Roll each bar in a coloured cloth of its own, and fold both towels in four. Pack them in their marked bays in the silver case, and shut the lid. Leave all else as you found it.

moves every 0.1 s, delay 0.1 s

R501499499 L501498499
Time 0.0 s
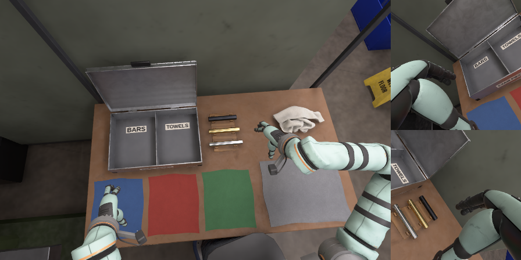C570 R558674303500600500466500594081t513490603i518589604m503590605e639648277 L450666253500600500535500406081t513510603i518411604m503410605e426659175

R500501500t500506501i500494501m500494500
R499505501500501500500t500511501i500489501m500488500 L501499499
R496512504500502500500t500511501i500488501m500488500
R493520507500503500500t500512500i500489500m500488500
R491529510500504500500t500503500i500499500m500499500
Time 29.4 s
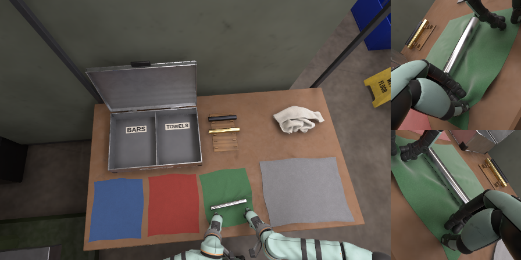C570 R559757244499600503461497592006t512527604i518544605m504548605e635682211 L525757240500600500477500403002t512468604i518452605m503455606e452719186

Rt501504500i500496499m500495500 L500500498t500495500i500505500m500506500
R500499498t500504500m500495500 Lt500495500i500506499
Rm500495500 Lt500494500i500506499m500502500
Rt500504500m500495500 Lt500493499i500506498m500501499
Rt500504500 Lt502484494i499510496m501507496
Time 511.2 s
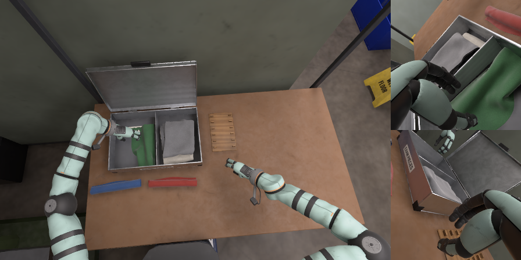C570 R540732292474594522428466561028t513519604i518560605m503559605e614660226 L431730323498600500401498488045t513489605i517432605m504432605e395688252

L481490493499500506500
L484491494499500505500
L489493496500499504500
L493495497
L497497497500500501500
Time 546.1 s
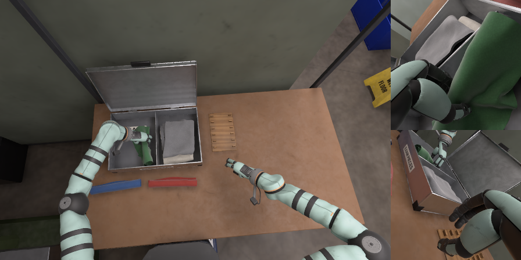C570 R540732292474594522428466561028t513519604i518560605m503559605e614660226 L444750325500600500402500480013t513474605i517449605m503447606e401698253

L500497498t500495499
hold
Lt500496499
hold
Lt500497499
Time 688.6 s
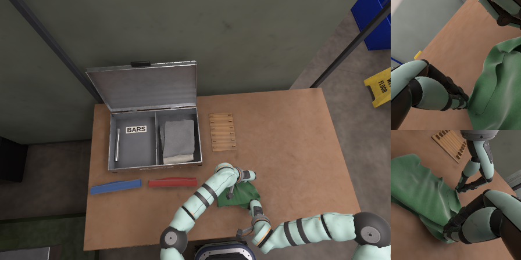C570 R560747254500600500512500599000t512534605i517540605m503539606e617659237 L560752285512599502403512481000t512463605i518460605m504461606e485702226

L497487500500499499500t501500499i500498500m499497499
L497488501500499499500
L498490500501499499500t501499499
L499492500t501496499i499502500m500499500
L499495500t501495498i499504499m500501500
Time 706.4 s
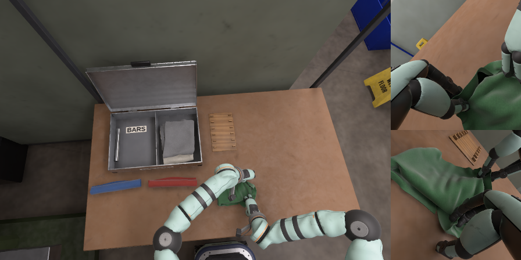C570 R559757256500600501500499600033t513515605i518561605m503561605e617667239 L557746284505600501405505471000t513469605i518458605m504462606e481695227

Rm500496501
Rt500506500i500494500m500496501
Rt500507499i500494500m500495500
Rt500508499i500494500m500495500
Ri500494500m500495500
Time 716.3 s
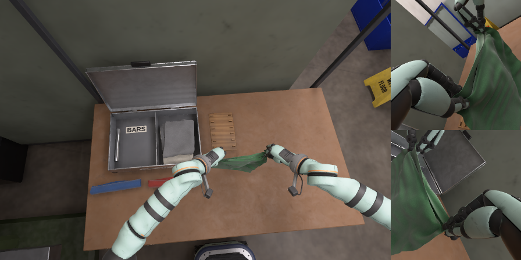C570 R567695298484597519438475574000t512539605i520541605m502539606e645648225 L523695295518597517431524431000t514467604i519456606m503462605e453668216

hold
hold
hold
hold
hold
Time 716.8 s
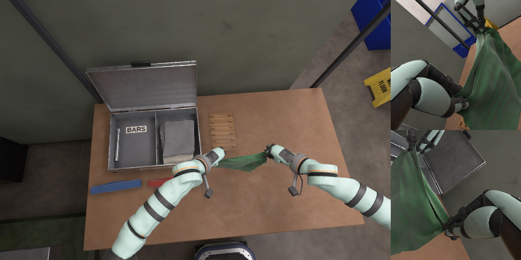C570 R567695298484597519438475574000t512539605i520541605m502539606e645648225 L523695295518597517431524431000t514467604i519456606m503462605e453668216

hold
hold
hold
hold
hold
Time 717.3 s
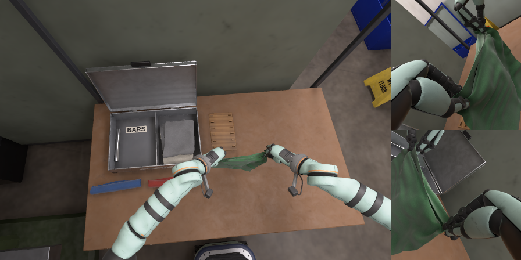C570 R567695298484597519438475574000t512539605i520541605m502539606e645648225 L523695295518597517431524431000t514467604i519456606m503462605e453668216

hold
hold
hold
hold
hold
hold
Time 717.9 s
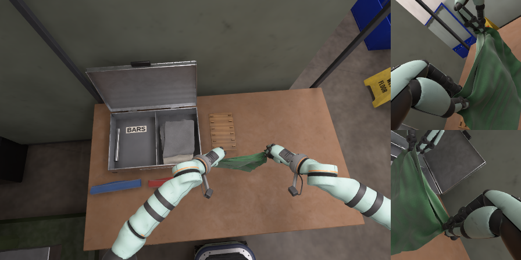C570 R567695298484597519438475574000t512539605i520541605m502539606e645648225 L523695295518597517431524431000t514467604i519456606m503462605e453668216

hold
hold
hold
hold
R502501501 L498500501
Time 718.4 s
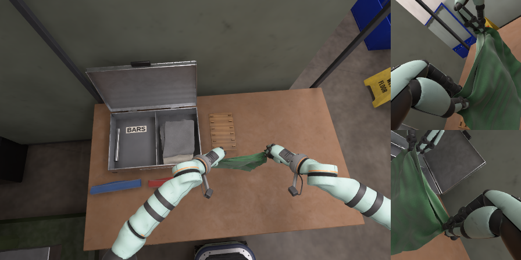C570 R567695298484597519438475574000t512539605i520541605m502539606e645648225 L523695295518597517431524431000t514467604i519456606m503462605e453668216

R501502504 L497501504
R500503509 L497502508
R499504513 L498504512
R498506517 L498506516
R497507519 L498506518
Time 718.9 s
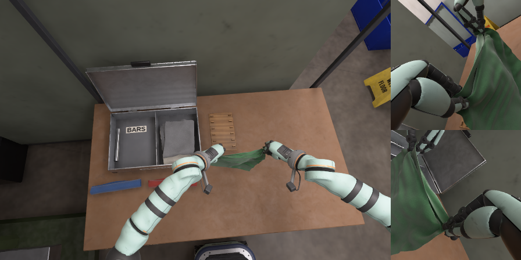C570 R566697302484597518438476574000t512539605i520541605m502539606e642650227 L523697299518597517431524431000t514467604i519456606m503462605e456669218

R497508519 L497507518501499501500
R496508517e483511511 L498507515
R497510510 L499509508
R499513501 L500513501500500500500
R500517493500500499500 L501517493
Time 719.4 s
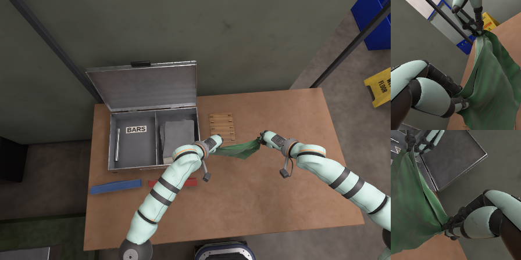C570 R564701312484597518438476574000t512539605i520541605m502539606e635655232 L522701308517597517432524431000t514467604i519456606m503462605e462673222

R501519488 L501519488500500501500
R502519485499500499500 L501518486
R501518484 L502518484499501501500e492504496
R501517483499500499500 L501517483
R502515482498500499500 L501515482498500501500
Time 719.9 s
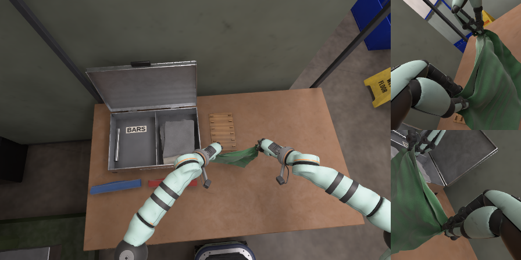C570 R565712307485597518437477574000t512539605i520541605m502539606e637656232 L523712303516597516432523431000t514467604i519456606m503462605e457677220

R502514480498500499500 L502514480498500502500
R502513479498500498500 L502513479
R502512479e503498498 L502513479498500502500
R502513479499501499500e503498498 L502513479
R502513479498500498500e503501499 L502512479498501501500
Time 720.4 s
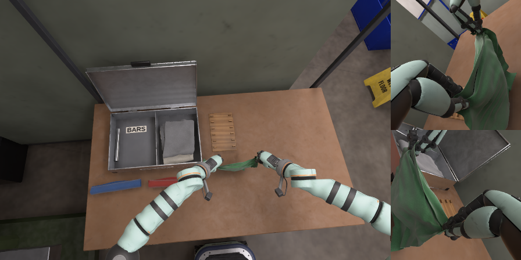C570 R566719298487598515437480575000t512539605i520541605m502539606e641655230 L523719294514598514431520430000t514467604i519456606m503462605e452677216

R501513479498500498500 L502514479498501502500
R501513479498500499500 L502514479
R502514480498500499500 L502514479498500502500
R502514480498500498500 L502514480
R502515480498500498500 L502514481498500502500
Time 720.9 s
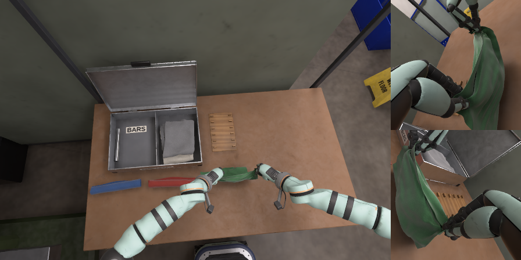C570 R566728286489599512436484575000t512539605i520541605m502539606e644657229 L525728282511599511431516430000t514467604i519456606m503462605e448677213

R502515481498500498500 L502514481498501502500
R502515482498501498500 L502515481498501502500
R502515482498501498500 L501515481498500502500
R502515482498500498500 L501515482498500502500
R502515482498500498500 L502515482498500502500
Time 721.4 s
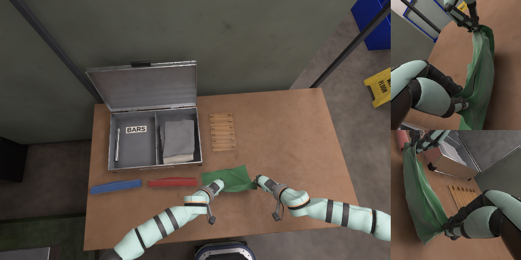C570 R567736277492599509436488576000t512539605i520541605m502539606e647662229 L525736273508599509430512429000t514467604i519456606m503462605e446680212

R502516482498500498500 L502515481498500502500
R502516482497500498500 L501516481498500502500
R501515482497500498500 L501516482497500502500
R501516483497500498500 L502516483497501503500
R502516483497500497500e495507504 L502516483497501503500
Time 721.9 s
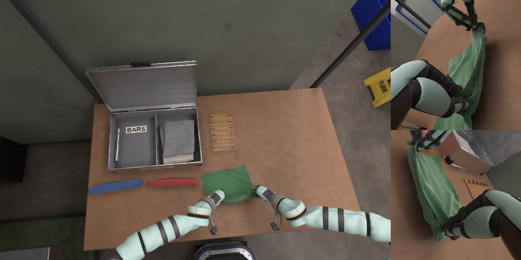C570 R568745268495600505436493576000t512539605i520541605m502539606e648668230 L526745264505600505430507429000t514467604i519456606m503462605e445685211

R502515485 L502514485498500502500
R501512488498500498500 L501512487498500502500
R501507491 L500507490
R501504494499500499500 L500504493499500501500
R501502496 L500502496
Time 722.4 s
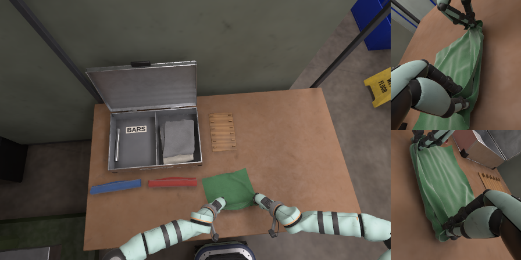C570 R569753260499600501435499576000t512539605i520541605m502539606e648672231 L527753256501600501430501429000t514467604i519456606m503462605e445689211

R501500498
hold
hold
L500499498t503468482m501511493
R500499498t502511495i497492496m502498497 Lt502478489i497516492m501504496
R500499497t501493500i499505500m501510500 L500499497t499498498i499499498m500488501
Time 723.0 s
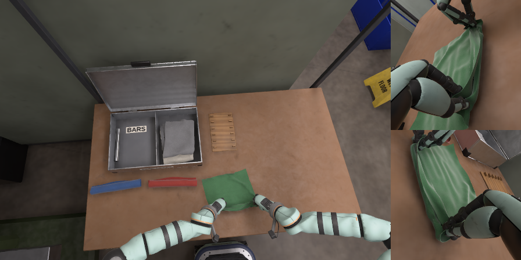C570 R569754259499600500435500576000t512539605i520541605m502539606e648672231 L527754255501600500430501429000t514467604i519456606m503462605e445689211

R501499497t500482500i499516500m500519500 L500499496t498513500i499486499m500482500
R501498497t501482501i499517500m501515500 L501498497t498516500i498483500m499484500
R500498497t501481499i498516499m501514499 L501498497t498517500i499485499m499486499
R499498497t500491499i499507499m501506499 L501499497t500507501i499494500m500493500
R499499497t500496500i500502500 L501499497t500502500
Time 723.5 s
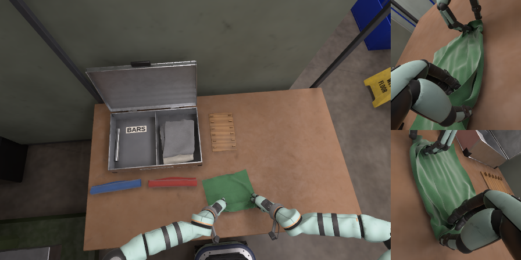C570 R569754258500600500435500576022t513523605i518558605m503557606e648672231 L528754254501600500430501429025t513480604i518440606m504444605e445689211

Ri500499500 Li500501500
Lt500499500
Ri500499500m500499500
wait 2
R501496499t500497499i500503500m500503500 L500496499t500503500i500497500m500497500
R501493498500501499500 L500493499
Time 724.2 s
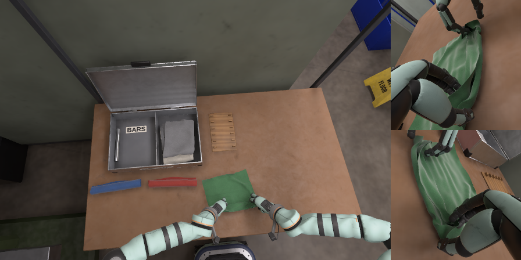C570 R569754257500600500435500576028t513519605i518560605m503559605e648673231 L528754254501600500430500429029t513481604i517440605m504440605e445690211

R501488498t500497500 L499488498500499501500
R501484497500501500500t500499500 L499484497500497501500
R502482495500503500500 L498481495500494500500
R504481494500505500500 L497481493500491500500
R504481492500506500500 L495482492500487500500
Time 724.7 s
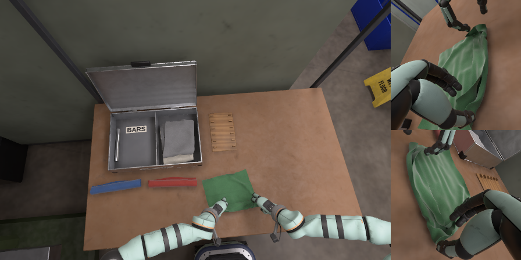C570 R569749257500600500437500578034t513516604i518563605m503562605e649668229 L527749253500600500432500426034t512484604i518437605m504437605e444685210

R505483491500507500500 L495483490500485500500e498489498
R504486491500507500500 L495485490500486500500e500489499
R504488493500506500500 L496488492500488500500
R503491495500504500500 L497492494500492500500
R501493497500502500500 L498494497500495500500
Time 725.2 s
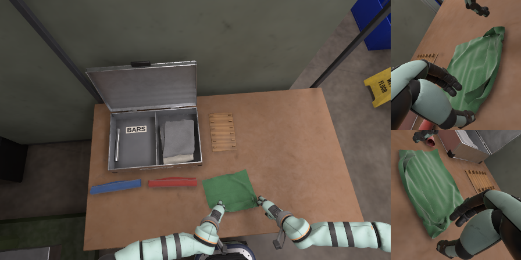C570 R572740253500600500448500585034t513516604i518563605m503563605e651663227 L524739248501600500454500411034t512484604i518437605m504437605e443680209

L500496498
R500498498500501500500
R500499498
hold
Rt500499500i500501500m500501500 Lt500501500i500499500m500499500
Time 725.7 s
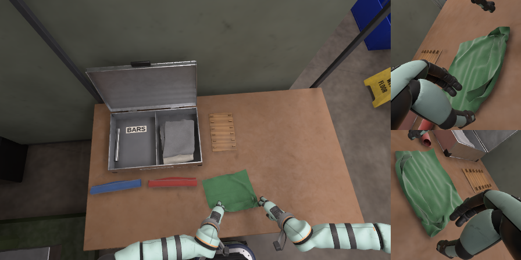C570 R572738252500600500450500587034t513516604i518563605m503563605e651662226 L524738247501600500458500409034t512484604i518437605m504437605e443679209

R499499502 L499499501
R497499505 L498499505500499500500
R495500510500501500500 L498500510500497500500
R493501516500502500500e488499507 L497501515500496500500
R491502521500502500500 L495502519500496500500
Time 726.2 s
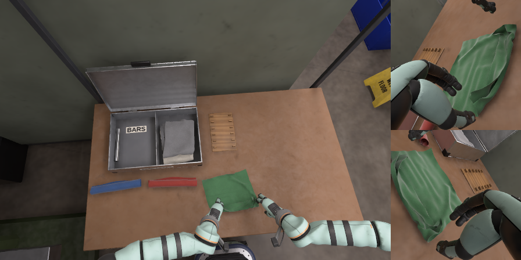C570 R571739256500600500451500587035t513515604i518563605m503563605e650662228 L523739251501600500461500408036t512485604i518436605m504436606e443679209

R489501523500502500500 L494502521500495500500
R488501524501502500500 L494502522501494500500
R488502524501502500500 L495501522501494501500
R489502524501502500500 L495501522500495500500
R489501524501502500500 L495502522501495500500
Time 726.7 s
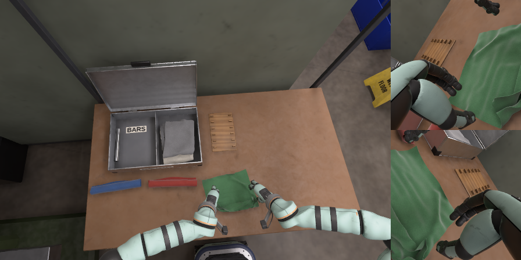C570 R564741269500600500454501589035t513515604i518563605m503563605e641663232 L520740264500600499470499404036t512485604i518436605m504436606e446681212

R489502524501503500500 L495503522501494500500
R490504523500503501500 L495504521500494500500
R492509522500502501500 L496508519500494500500
R493513521501502500500 L497512517501494500500
R493514520501502500500e481513507 L498515515501494501500
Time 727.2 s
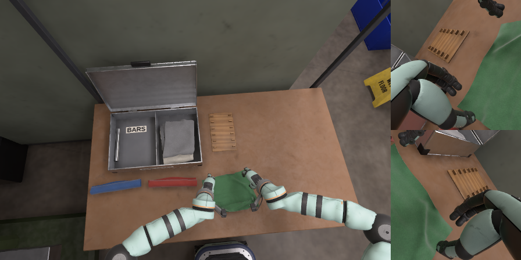C570 R559745283500600499458501591036t513515604i518563605m503563605e632667237 L517744276500600499481499402036t512485604i518436605m504436606e450684215

R494515518500502500500 L497515514500495501500
R495513512 L498512510500496500500
R497510506 L500510504
R500508502 L500508500
R501507499 L500507499
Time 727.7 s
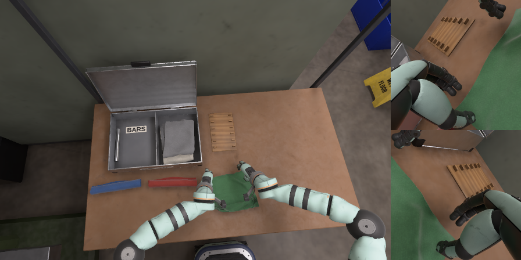C570 R556752291500600499460501592036t513515604i518563605m503563605e625674239 L516752282500600499488499401036t512485604i518436605m504436606e454689217

R501506499 L501506499e503503502
R500506499 L501506499e503502502
R500506499 L500505499
R500505499 L500505499
R500503498 L500503499
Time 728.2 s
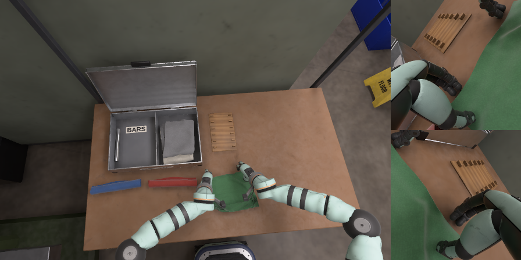C570 R556757291500600499460501592036t513515604i518563605m503563605e624677239 L516757282500600499488499401036t512485604i518436605m504436606e454691217

R500501498 L500501499
hold
hold
Rt500504500i500496500m500496500 Lt500495500i500504500m500505500
hold
Rt500504500i500496500m500496500 Li500504500
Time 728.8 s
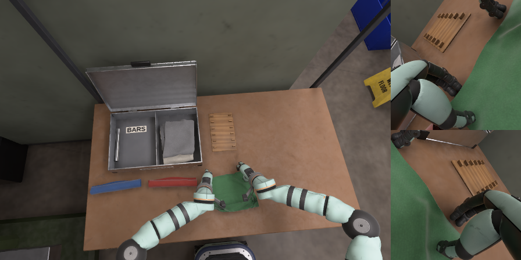C570 R556757291500600500460500592035t512516604i518564605m503563605e624678240 L516757282500600499488499401036t512485604i518437605m504437605e455692218

Rt500504500i500495500m500496500 Lt500495500i500504500m500505500
Rt500504500m500496500 Li500504500m500505500
Ri500495500m500496500 Lt501495500i500504500m500505500
Rt500504500i500495500m500496500 L500501499t501495500i500504500m500505500
Ri500495500m500496500 Lt501495500i500504500m500505500
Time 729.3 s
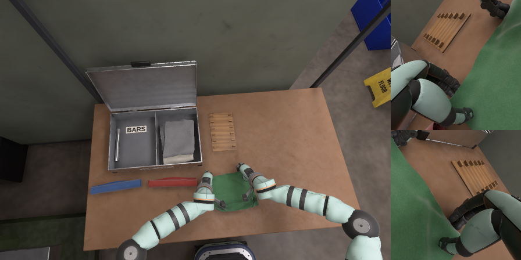C570 R556757291500600500460500592024t512521604i517560605m503556605e624678240 L516757282500600499488499401023t512479605i518443605m504445605e455692218

Rt500504500i500494500m500496500 Lt500495500i500505500m500505500
Ri500494499m500496500 Lt500495500i500505500m500505500
Rt500504500i500493499m500496500 Lt500494500i500505500m500505500
Rt500504500i500493499m500496500 Lt500493500i500505500m500505500
Ri500495500m500496500 Lt500493499i500505500m500505500
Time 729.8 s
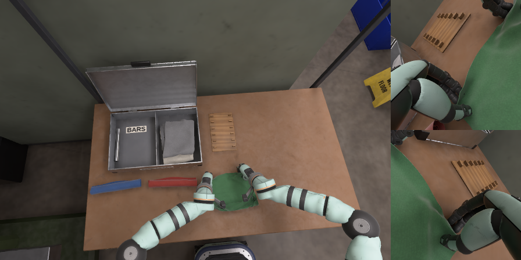C570 R556757291500600500460500592015t513525604i517555605m503551605e624678240 L516757282500600499488499401013t512475605i517448605m504452605e455691218

Rt500504500i500496500m500495500 Lt501492499i500505500m500505500
Rt500504500i500496500m500495500 Lt501493499i500505500m500505500
Rt500505500i500495500m500495500 Li500506500m500505500
Rt500506500i500496500m500495500 Lt500495500i500506499m500505500
Rt500506500i500495500m500495500 Lt500495500i500507498
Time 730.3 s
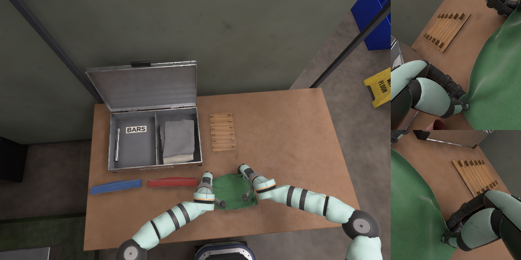C570 R556757290500600499460501592004t512529605i517547605m503543605e624678240 L516757282500600499488499401000t513468605i518455606m504459606e455692218

Rt500507499i500495500m500495500 Lt500496500i500504499m500501499
Rt500508500i500495500 Lt500492497i499506498m500504498
Rt500509499i500494498 Lt501488496i499509497m500506497
Rt501507498i500496499m500497499 Lt501487495
Rt501513496i499492497m501495498 L500502499
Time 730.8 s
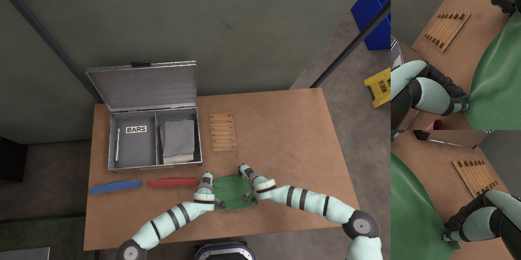C570 R556757290500600499460501592000t512532606i518542605m503540606e624678240 L516757282500600499488499401000t513468605i518458606m503461606e455692218

Rt501517494i499490496m501494497
hold
hold
Rt501517495i498492497
hold
hold
L501502499
R500502500
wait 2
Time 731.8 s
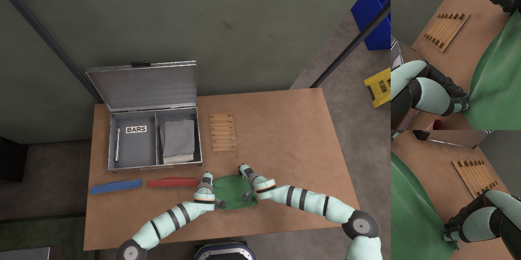C570 R556757290500600499460501592000t512532606i517541605m503540606e624678240 L517757282500600499488499401000t513468605i518458605m503462606e455692218

R500502499
hold
L501502499
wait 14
R500501499 L501500499
R500499499 L501499498
R500496498 L500496498
R500492496 L500491497
R501487495 L500487496
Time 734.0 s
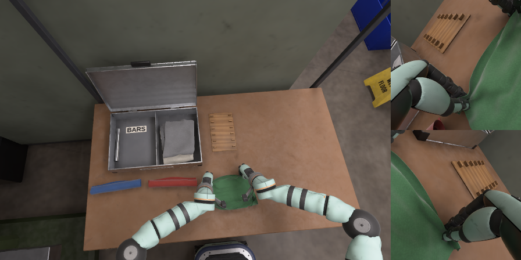C570 R556756290500600499460501592000t512532606i517541605m503540606e624677240 L517756282500600499488499401000t513468605i518458605m503462605e455691218

R502485495 L501485496
R502486495 L501485496
R501486495 L500486497
R501488496 L501488498
R501490497 L501490498
